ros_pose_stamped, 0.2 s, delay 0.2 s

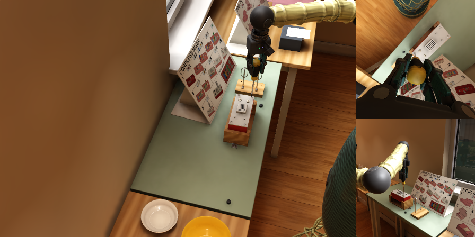R 575 -380 283, -1 2 -100, 81 58 0, 31. Base. Camera 286 888 1393, 31 -60 -74, -91 -42 -4
pose: {position: {x: 0.5746, y: -0.3804, z: 0.2826}, orientation: {x: -0.456, y: -0.890, z: -0.006, w: 0.008}}
gripper: {position: 0.0308}
base: {forward: 0.0000, left: 0.0000, turn_left: 0.000}

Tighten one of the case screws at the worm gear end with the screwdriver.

pose: {position: {x: 0.5734, y: -0.3836, z: 0.2826}, orientation: {x: -0.058, y: -0.998, z: -0.006, w: 0.011}}
gripper: {position: 0.0215}
base: {forward: 0.0001, left: 0.0000, turn_left: 0.000}
